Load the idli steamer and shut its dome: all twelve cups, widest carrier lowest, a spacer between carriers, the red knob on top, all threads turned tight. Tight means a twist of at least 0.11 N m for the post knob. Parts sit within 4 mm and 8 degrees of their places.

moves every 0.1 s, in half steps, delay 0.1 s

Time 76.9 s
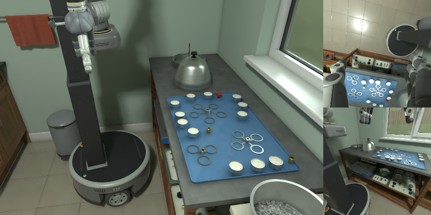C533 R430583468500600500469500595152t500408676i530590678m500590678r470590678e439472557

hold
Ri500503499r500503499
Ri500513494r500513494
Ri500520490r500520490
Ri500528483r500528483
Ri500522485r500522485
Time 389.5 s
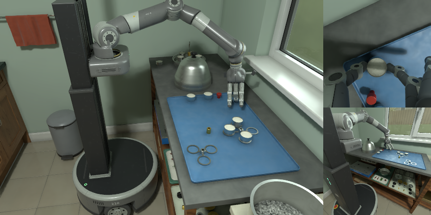C533 R607673549516599495469500405046t500464676i530616664m500533678r470615665e516561593

R488454468i500492505r500495503
R481446445t500510498i500492505
R484446423i500492505r500501499
R491452409500498500500i500492505e508476452
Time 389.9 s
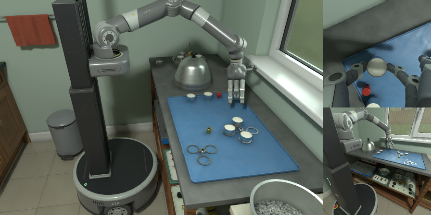C533 R605662541517598495469500405046t500464676i530607670m500533678r470603673e515553588

R501462399500492500500i500493504e515490439
R509472400500484500500
R515482398500478500500
R516490394500472500500
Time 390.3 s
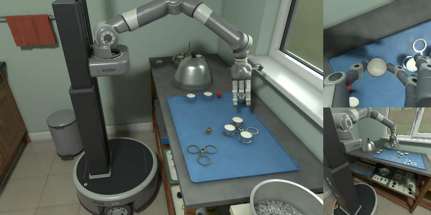C533 R606655519517598496478500403046t500464676i530599675m500533678r470603674e519551572

R511500393500468500500i500498501
R509506394500468500500
R508514397500468500500
R505520400499470498500
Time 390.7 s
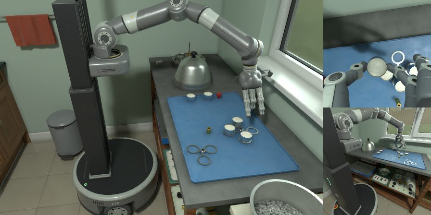C533 R609656493517599501505500400046t500464676i530598676m500533678r470603674e522558549

R500528415499476498500
R499530436499482498500
R500530466499488498500
R500526487
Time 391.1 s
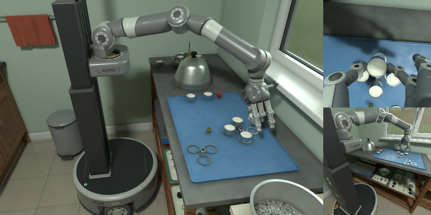C533 R609662479517599503519500402046t500464676i530597676m500533678r470603674e522567534

R501514497500498500500
R500504500500500500500
hold
hold
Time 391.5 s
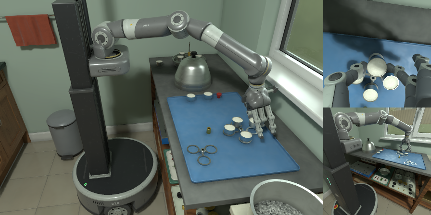C533 R609665478517598504520500402046t500464676i530597676m500533678r470603674e522568534

hold
hold
R500518500
R501536502
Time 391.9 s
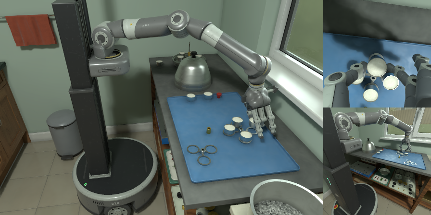C533 R609665478517598503520500402046t500464676i530597676m500533678r470603674e522569533

R501538502
R501526502
R499514503
R500508500
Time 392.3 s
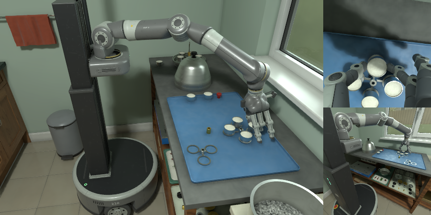C533 R609672478517598503520500402046t500464676i530597676m500533678r470603674e523573533

R500504500
hold
hold
R500500500t500508498m500488497r500504497
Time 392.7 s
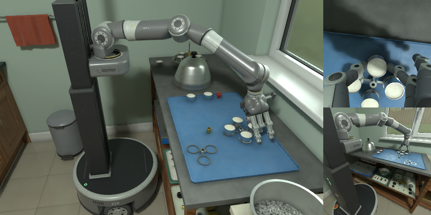C533 R609673478517598503520500402046t500464676i530597676m500533678r470603674e523573533

R500502500t500503499m500496499r500502499
R500500500t500499500m500501500r500501500
R500496500t500498500m500502500
R500486500t500497500m500503500
R500474500t500496500m500504500r500499500
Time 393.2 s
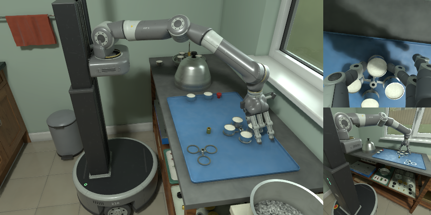C533 R609672478517598504520500402050t500462676i530597676m500536678r470603674e522572533

R500456500500498500500t500493500i500513492m500507500r500511493e500482506
R500442500501494502500i500520487r500514491
R496442501498484505500t500496500i500520487r500513491
R490448502497474510500i500514490r500508494
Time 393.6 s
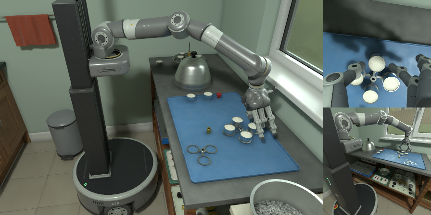C533 R609661478516599504526500403063t500456676i530615665m500542678r470614666e522567534

R479468501498470511500i500509493r500508494
R469486497497468510500i500506495r500507494
R466502496497468510500r500505495
R466512494495468510500r500505496
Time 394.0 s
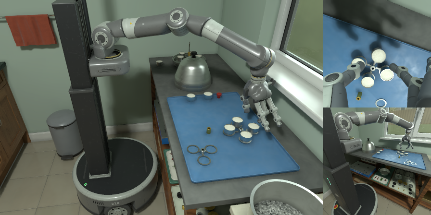C533 R604656478509600504546500411064t500456676i530623658m500543678r470620661e521564533

R465524492493468511500r500505496
R466524496495470508500
R475522501496478506500r500503497
R486520503497488503500
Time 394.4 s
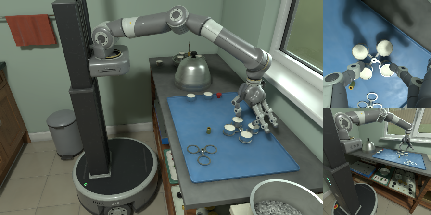C533 R596661477501600501565500424064t500456676i530624658m500543678r470624657e521563535

R496512501499494503500
hold
hold
R498500501
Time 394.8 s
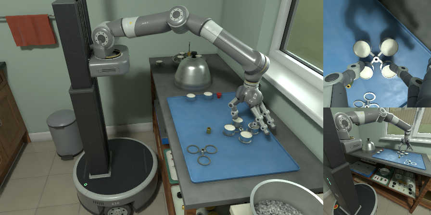C533 R595663477500600500568500427064t500456676i530624657m500543678r470625657e521564535

hold
Rt500504500m500496500
R500502500t500505500m500495500
R501506502m500495500
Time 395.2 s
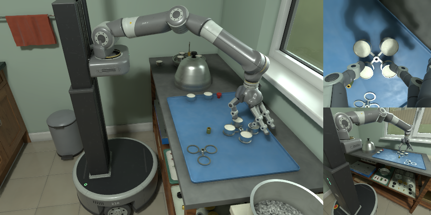C533 R595663477500600500568500427061t500457676i530624657m500541678r470625657e521564535

R501508502t500505500m500495500
R500508500t500505500m500495500
R500508500t500505500m500495500
R500508500t500505500m500495500
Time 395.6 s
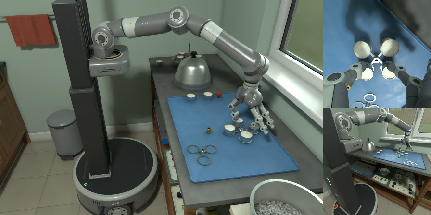C533 R595665477500600501568500427048t500463676i530624657m500534678r470625657e522565535

R500508500t500505500m500495500
R500510500t500505500m500495500
R500518500t500505500m500495500
R500526500t500505500m500495500
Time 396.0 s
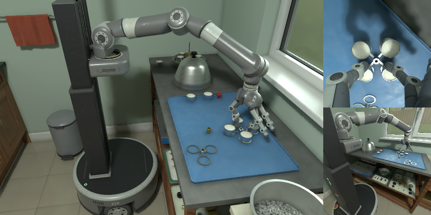C533 R595668477500600500568500427037t500468676i530624657m500528678r470625657e522566535

R500530500t500505500m500495500
R500530500t500505500m500495500
R500526500t500505500m500495500
R500520500t500505500m500495500
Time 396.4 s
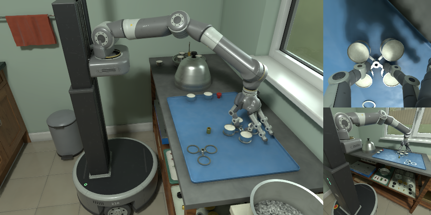C533 R595674477500600501568501427027t500473676i530624657m500523678r470625657e522570534

Rt500505500m500495500
Rt500499500m500495500
Rm500499500
Rt500507498i500498501m500489496r500497502
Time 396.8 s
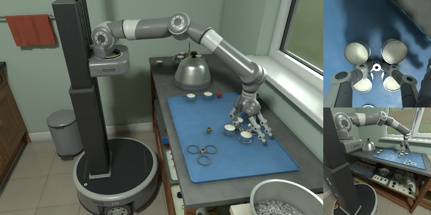C533 R595675477500600501568500427020t500476676i530624657m500519678r470625657e522571534

Rt500516494i500495504m500478490r500493506
Rt500522491i500493506m500470485r500493506
R500500500i500492506r500492506
Rt500520492i500492506r500492506
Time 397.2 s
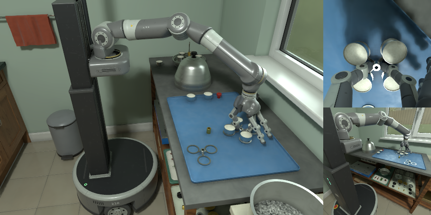C533 R595676477500600500568500427015t500478675i530617663m500517677r470617663e522571534

Ri500492506r500492506
Ri500492505r500492505
R500494500i500492505r500492505
R500490500i500492505r500492505
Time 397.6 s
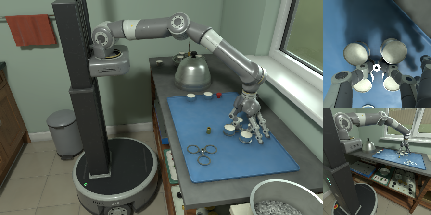C533 R595676477500600501568500427015t500479675i530608669m500517677r470608669e522571534

R500488500i500492505m500470485r500492505
R500490500i500492504r500492504
R500490500
R500490500
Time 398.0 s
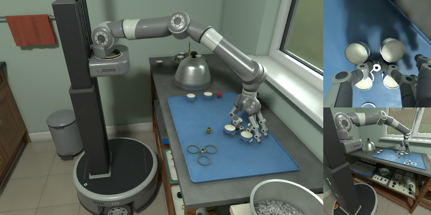C533 R595673477500600500568500427015t500479675i530598675m500517677r470598675e522570534

R500488500i500497501r500497501
R501484502
R500472504
R495462510e500474522
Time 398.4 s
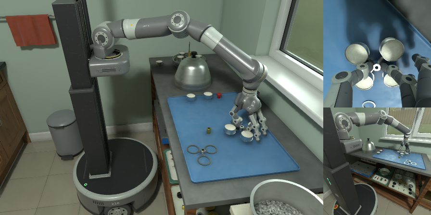C533 R595671477500600501568500427015t500479675i530595676m500517677r470595676e522567535

R489454534
R486450559
R481450574
R478452579
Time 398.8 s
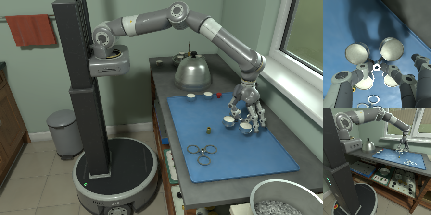C533 R592660488501600500568500427015t500479675i530595676m500517677r470595676e521554547

R477454581
R478454583
R480454582
R482454582
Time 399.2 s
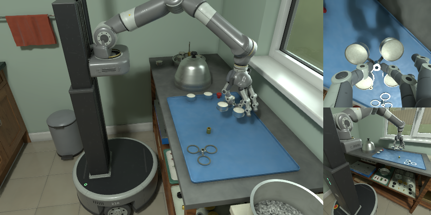C533 R587651506501600500568500427015t500479675i530595676m500517677r470595676e515540561

R482454582
R480454584e469460561
R482456584
R482458584
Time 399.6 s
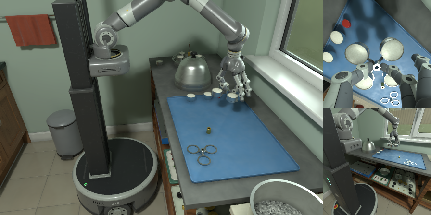C533 R583642522501600500568500427015t500479675i530595676m500517677r470595676e508531574

R482456582
R484456583
R485458585501498502500
R485462585
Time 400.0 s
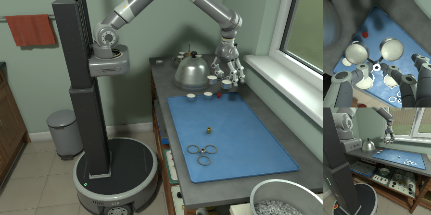C533 R580633541501600500568500427015t500479675i530595676m500517677r470595676e499523584

R483462585
R484462587e460480541
R486464587500498500500e460484541
R486466587
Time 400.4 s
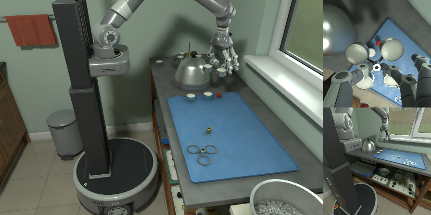C533 R576625562501600500569500428015t500479675i530595676m500517677r470595676e489518593

R484468589501498502500
R484470589
R484472589500498500500
R485474591
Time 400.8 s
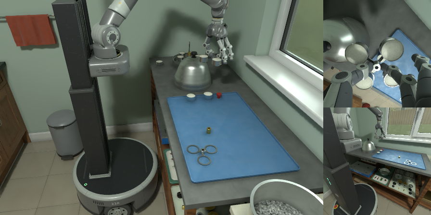C533 R572618582500600500570500428015t500479675i530595676m500517677r470595676e481515599

R485476591501498502500
R485480591501498502500
R485482591e475504531
R485482591502498499500e476506533
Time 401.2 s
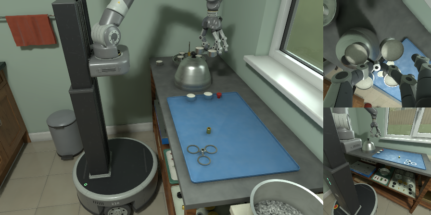C533 R569615600500600500570500429015t500479675i530595676m500517677r470595676e475514605

R483486592
R485490591500498500500
R485492591
R486494593
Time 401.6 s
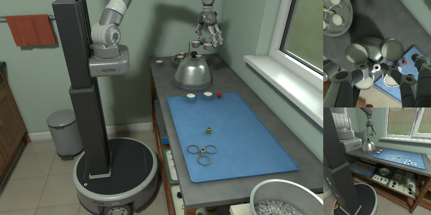C533 R566612620500600500571500430015t500479675i530595676m500517677r470595676e470516612

R484496594
R484498594500498500500
R483502592
R483506592502498499500
